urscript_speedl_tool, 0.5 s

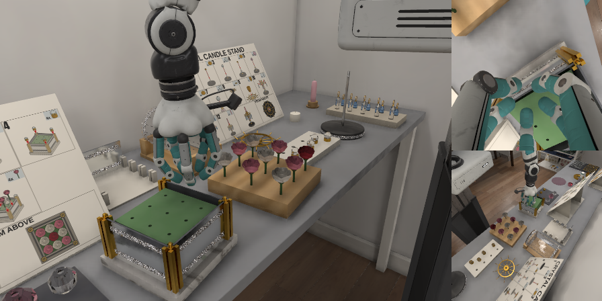R -74 296 565, 6 100 5, -54 7 -84, 32, tips 0 -24 147, 22 -7 147, 14 19 147, -15 20 148, -23 -7 147. Base. Camera 431, -1 41 91, 100 3 0

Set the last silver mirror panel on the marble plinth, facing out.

speedl(in_tool([-0.229, -0.033, -0.027, -0.14, 0.00, 1.12]), a=5)
rq_move(201)
set_thumb([0.000, 0.000, 0.000])
set_index([0.000, 0.000, 0.000])
set_middle([0.000, 0.000, 0.000])
set_ring([0.000, -0.003, -0.001])
set_little([0.000, 0.000, 0.000])
set_base([0.000, 0.000, 0.000])
